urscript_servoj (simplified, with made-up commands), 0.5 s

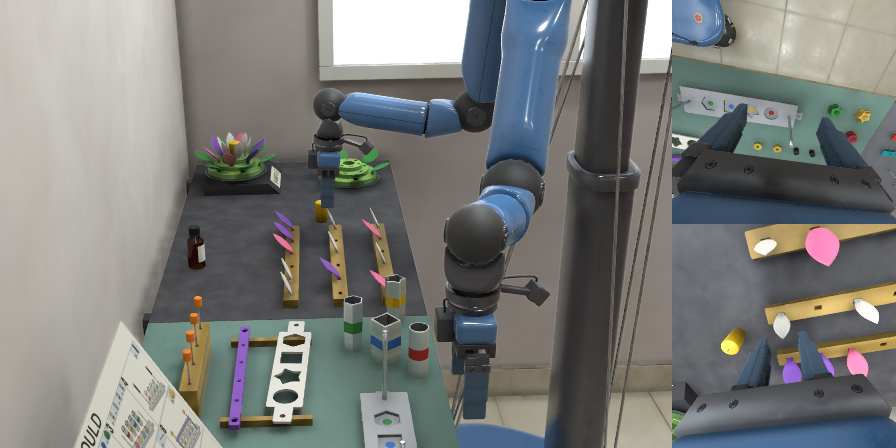R joints 7 -2 100 1 -95 -7, 431 -252 915, 5 2 -100, -1 100 2, 38. L joints 70 28 80 0 -108 -70, 255 699 1028, 0 0 -100, 0 100 0, 94. Torso joints 831. Base. Camera 446 1746 1729, -2 -92 -40, -100 2 -1
right: servoj([0.1184, -0.0385, 1.7493, 0.0219, -1.6666, -0.1302])
right: rq_move(152)
left: servoj([1.2231, 0.4806, 1.4007, -0.0002, -1.8814, -1.2230])
left: rq_move(0)
set_torso([0.831])
set_base([0.000, 0.000, 0.0000])

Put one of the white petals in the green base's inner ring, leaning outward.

right: servoj([0.1122, -0.0381, 1.6406, 0.0093, -1.5541, -0.1177])
set_base([0.000, 0.000, 0.0001])
